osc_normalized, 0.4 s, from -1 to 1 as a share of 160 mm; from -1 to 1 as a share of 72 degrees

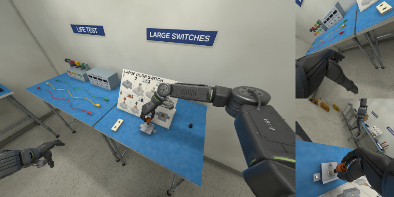R 500 -87 101, 0 1 -100, -17 99 1, 23, tips 13 20 104, 19 57 105, 5 55 105, -9 36 47, -18 35 43. L 416 386 36, 0 0 -100, -100 0 0, 81, tips 13 10 103, 18 -89 104, 3 -90 105, -11 -90 102, -24 -88 86. Base. Head -10 40. Camera 151 -27 563, 75 -13 -65, -17 -99 -1

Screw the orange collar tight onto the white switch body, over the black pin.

[-0.001, 0.011, -0.059, 0.000, 0.000, 0.000, 0.79, 0.000, 0.000, 0.000, 0.000, 0.000, 0.000, 0.000, 0.000, 0.000, 0.000, 0.000, 0.000, 0.000, 0.000, 0.000, 0.000, 0.000, 0.000, 0.000, 0.000, 0.000, -1.00, 0.000, 0.000, 0.000, 0.000, 0.000, 0.000, 0.000, 0.000, 0.000, 0.000, 0.000, 0.000, 0.000, 0.000, 0.000, 0.000, 0.000, 0.000, 0.000, 0.000]
